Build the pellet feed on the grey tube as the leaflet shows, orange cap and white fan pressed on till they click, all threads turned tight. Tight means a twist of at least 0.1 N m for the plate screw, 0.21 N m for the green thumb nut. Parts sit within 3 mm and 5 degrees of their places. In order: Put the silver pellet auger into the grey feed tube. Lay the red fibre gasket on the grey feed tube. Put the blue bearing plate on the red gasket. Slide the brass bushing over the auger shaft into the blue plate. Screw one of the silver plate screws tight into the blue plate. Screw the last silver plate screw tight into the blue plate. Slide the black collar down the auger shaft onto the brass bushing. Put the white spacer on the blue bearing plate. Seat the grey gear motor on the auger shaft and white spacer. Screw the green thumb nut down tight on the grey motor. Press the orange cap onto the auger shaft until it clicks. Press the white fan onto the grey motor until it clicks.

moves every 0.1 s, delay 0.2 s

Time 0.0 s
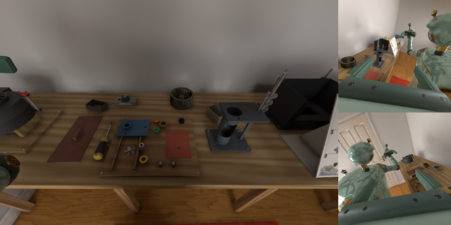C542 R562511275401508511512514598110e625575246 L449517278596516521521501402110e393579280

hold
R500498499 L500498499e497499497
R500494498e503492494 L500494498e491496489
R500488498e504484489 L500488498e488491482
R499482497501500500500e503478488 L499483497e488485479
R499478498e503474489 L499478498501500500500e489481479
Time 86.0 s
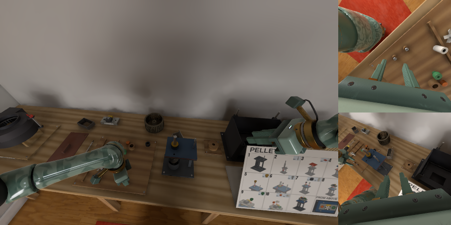C542 R569591317460577550578500563027e638549234 L447660310500600500450500587044e388588271

L500516501
L501520500
L501518500
L500513500
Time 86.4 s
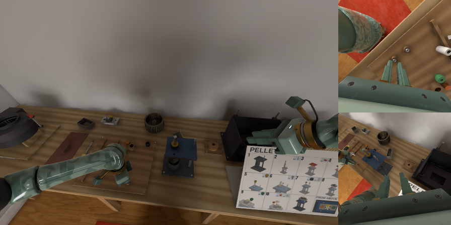C542 R569591317460577550578500563027e638549234 L447665310500600500450500587014e390590271

L500509500
L499506500
L500503500
hold
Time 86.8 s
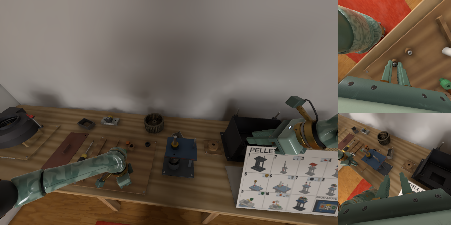C542 R569591317460577550578500563027e638549234 L447671310500600500450500587014e392592270

hold
hold
L500501500499500500493
hold
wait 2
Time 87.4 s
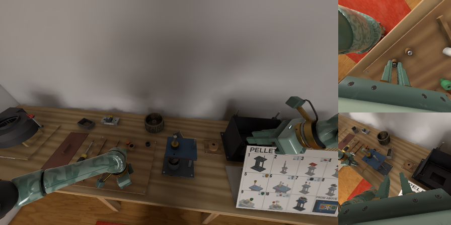C542 R569591317460577550578500563027e638549234 L447671310500600500450500587010e392592270

L500501499500500500497
hold
L500501499500500500497
L500501500500500500497
L500501500500500500497
L500497500500500500497
L500490500
L502477501500497500500
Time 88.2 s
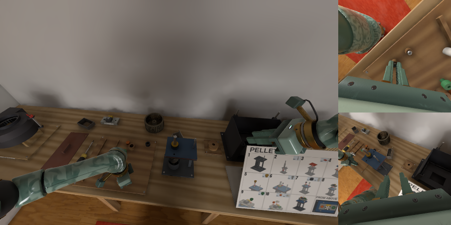C542 R569591317460577550578500563027e638549234 L447671310500600500450500587010e392592270

L506463501500491500500
L513455504500483500500
L522453507499476500500
L531455510499471500500
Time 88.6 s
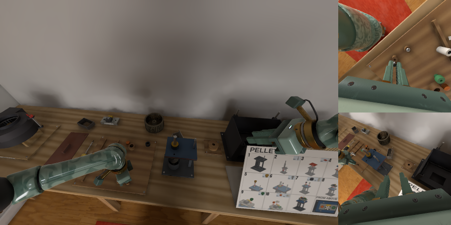C542 R569591317460577550578500563027e638549234 L449661310500600501445499584010e390589271

L538459511500469501500
L542462511500467501500
L543465511500466500500
L544467511500466500500
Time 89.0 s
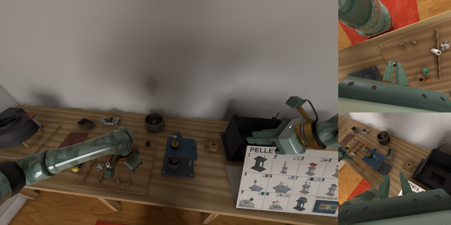C542 R569591317460577550578500563027e638549234 L461642314500600500417500555010e396586282

L546467511500465500500
L546468510500464500500e541480530
L547470509500462500500e542478527
L545474508501462500500e541477523
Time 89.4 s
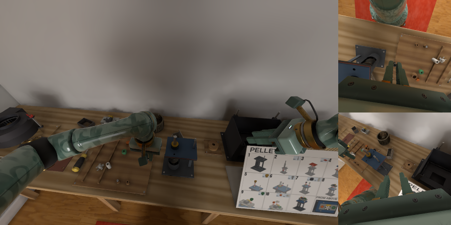C542 R569591317460577550578500563027e638549234 L480628319500600500400500508010e412580297

L542479507501462500500e539478518
L532491505500468499500
L519507503500478499500
L508517501500488499500
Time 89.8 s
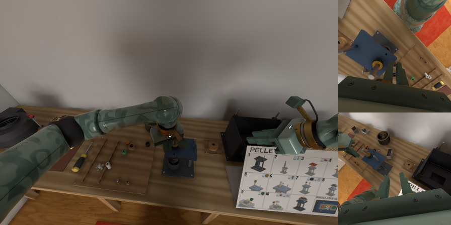C542 R569591317460577550578500563027e638549234 L499617323499600500411499454010e430570307

L501519500
L500514499501499500500
hold
L500501499
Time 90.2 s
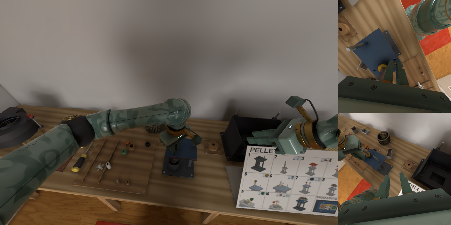C542 R569591317460577550578500563027e638549234 L505622324500600499423500436010e435572307

hold
hold
hold
hold
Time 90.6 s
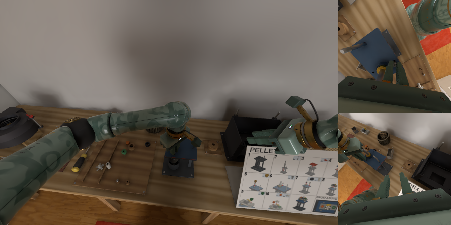C542 R569591317460577550578500563027e638549234 L504624324500600500423500436010e435573307

L500503500
L501506500
L501508500
L500508500
L499508499
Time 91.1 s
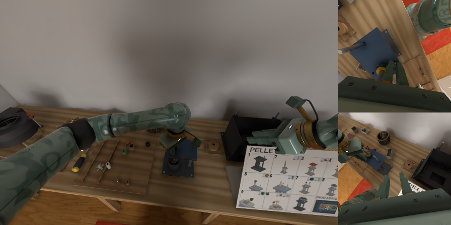C542 R569591317460577550578500563027e638549234 L505625324500600500423500436010e435574306

L500506499
hold
hold
hold
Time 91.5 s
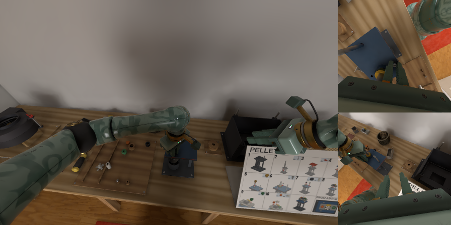C542 R569591317460577550578500563027e638549234 L505628324500600500423500436010e435576306

hold
L500502500500504499500
L500501500499524499500e500507496
L500501500499546500500
L500501500500556500500
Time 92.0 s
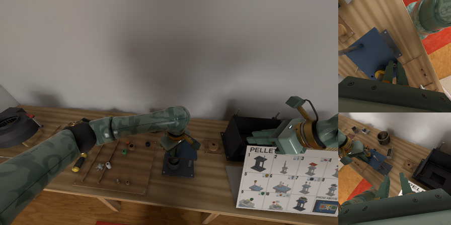C542 R569591317460577550578500563027e638549234 L505628324500600500419500441010e435576306

L500501500500558500500e502509495
L500501500499558500500
L500501500499559500500
L500501500500559500500e502509495
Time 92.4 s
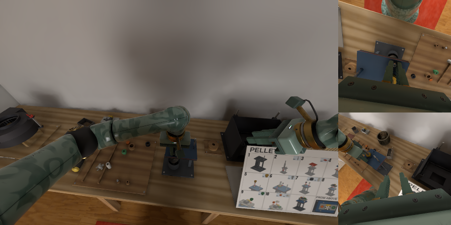C542 R569591317460577550578500563027e638549234 L505628324500600500402500518010e436579304

L500501500500559499500
L500501500499559499500
L500500500500559500500e504508495
L501500500500559500500
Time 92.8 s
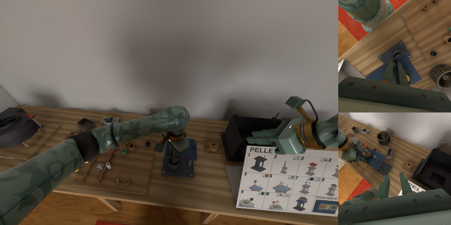C542 R569591317460577550578500563027e638549234 L504628324500600500449500586010e436582302

L501500500500559500500
L501500500500558500500e504508495
L501500500499558500500
L501500500499558499500
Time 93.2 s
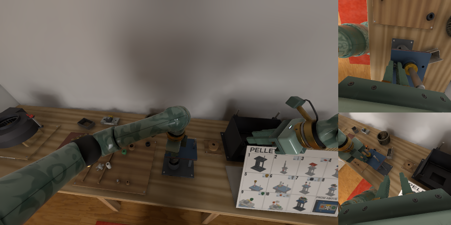C542 R569591317460577550578500563027e638549234 L504628324499600500533500594010e438585300

L501500500500558499500e503508493
L501499500500558499500
L501499500500558500500e504508494
L501499500500558500500
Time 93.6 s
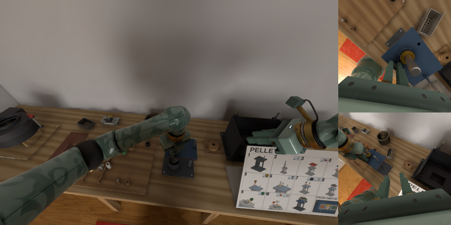C542 R569591317460577550578500563027e638549234 L504628324499600500593501536010e439588298

L501499500500558499500
L501499500500558499500e505508493
L501499500500558500500
L501499500500558500500e500499500
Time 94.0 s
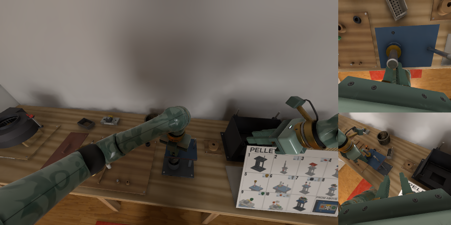C542 R569591317460577550578500563027e638549234 L504628324499600500589501454010e440591296

L501499500499558499500
L501499500499558499500
L501499500500554500500
L501498500500534500500e504505496
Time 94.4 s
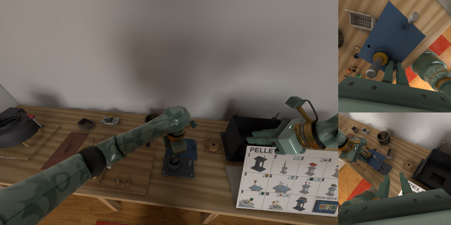C542 R569591317460577550578500563027e638549234 L505629324500600500522500403010e441592295

L501498500500513500500
hold
hold
L501498500500499499510
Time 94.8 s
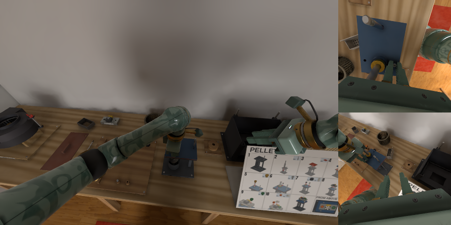C542 R569591317460577550578500563027e638549234 L504628324499600500481500402010e442593294

L501498500500499499505
hold
hold
L500500500500496500500
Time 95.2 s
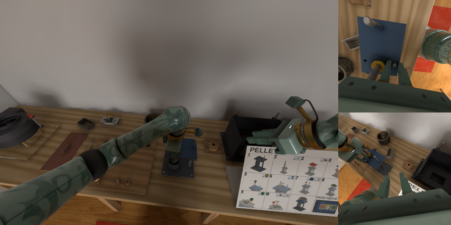C542 R569591317460577550578500563027e638549234 L505628324500600500481500402015e442593294

L500500500500476500500
L499499500500455500500
L499499499500444500500e495493506
L499499500501442500500
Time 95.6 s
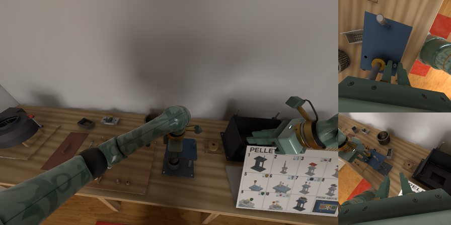C542 R569591317460577550578500563027e638549234 L505628324500600500505500400015e442593294

L499499499500442500500
L500499500500442500500e497494505
L500500500500443500500
L500500500500443501500
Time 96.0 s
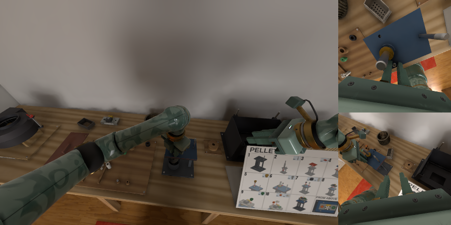C542 R569591317460577550578500563027e638549234 L505628324500600500579500438015e439589297

L499499499500442500500e497493505
L499499499500442500500
L499500499501443500500
L500500500500442500500e498494505
